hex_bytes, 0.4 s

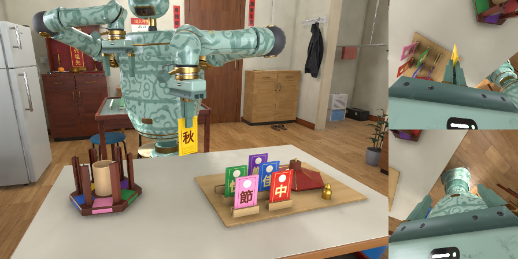R -286 67 1012, 0 100 0, -89 0 45, 110. L -20 181 697, 0 100 0, -57 0 82, 3. Base. Camera 403, 0 28 96, 100 0 0

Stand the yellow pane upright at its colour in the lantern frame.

800800800800800800000BC7AC06D67F47F5577FFF800800800
